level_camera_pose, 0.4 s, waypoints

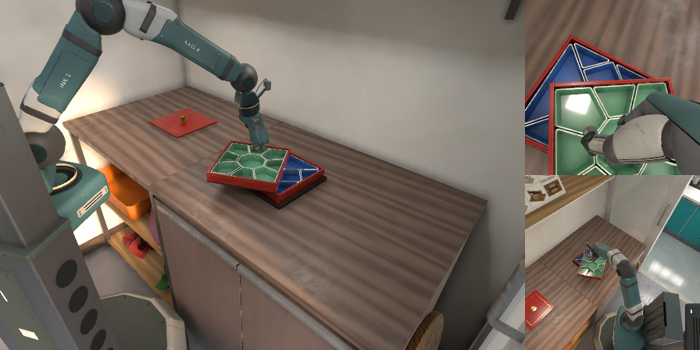R -18 513 941, -18 80 58, 46 58 -67, 0, tips 47 49 115, 20 33 98, 5 40 64. Base. Camera 640, 1 56 83, 100 -1 0
R496628485482580558546558433000t500500500i500500500m500500500 B500500500

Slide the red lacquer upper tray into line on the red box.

R482627487500578563512562423000i500502507
